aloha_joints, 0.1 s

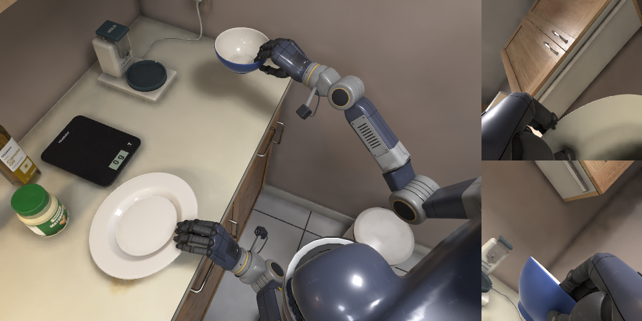R joints -11 33 -8 82 25 -29 -25, 674 31 193, 71 31 -64, 51 40 76, 3, tips 16 36 124, 21 55 124, 3 52 124, -12 56 122, -28 62 109. L joints -24 -25 7 87 -127 -87 117, 362 347 70, 58 81 -6, -15 3 -99, 0, tips 17 -38 123, 21 -52 125, 6 -51 125, -13 -49 122, -28 -52 110. Torso joints 650. Camera 47 369 837, 48 -23 -84, -37 -93 5
[-0.427, -0.438, 0.130, 1.518, -2.217, -1.510, 2.045, 0.00, 0.017, -0.038, 0.123, 0.021, -0.052, 0.125, 0.006, -0.051, 0.125, -0.013, -0.049, 0.122, -0.028, -0.052, 0.110, -0.194, 0.580, -0.139, 1.427, 0.433, -0.503, -0.443, 0.03, 0.016, 0.036, 0.124, 0.021, 0.055, 0.124, 0.003, 0.052, 0.124, -0.012, 0.056, 0.122, -0.028, 0.062, 0.109, 0.650]

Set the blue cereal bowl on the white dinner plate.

[-0.435, -0.458, 0.150, 1.588, -2.260, -1.498, 2.008, 0.00, 0.019, -0.070, 0.106, 0.019, -0.028, 0.112, 0.005, -0.042, 0.120, -0.012, -0.043, 0.119, -0.027, -0.048, 0.108, -0.187, 0.586, -0.145, 1.433, 0.446, -0.508, -0.451, 0.00, 0.017, 0.064, 0.112, 0.020, 0.043, 0.119, 0.004, 0.047, 0.122, -0.012, 0.052, 0.120, -0.026, 0.060, 0.109, 0.650]
